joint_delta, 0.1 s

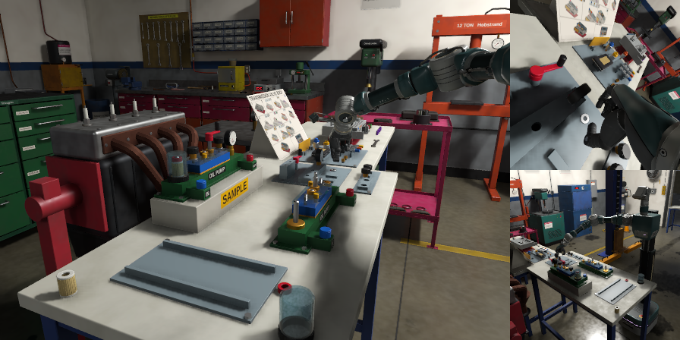R joints 87 66 -116 58 -116 52 -99, 550 -637 42, -1 0 -100, 35 -94 -1, 20, tips 17 23 107, 17 71 108, 7 44 74, -10 40 66, -21 39 60. Torso joints 727. Base. Camera 268 651 392, 41 -87 -28, -91 -42 -1

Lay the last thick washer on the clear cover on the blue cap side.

R491494500493501493504501t500500500m500500500r500500499l500500500
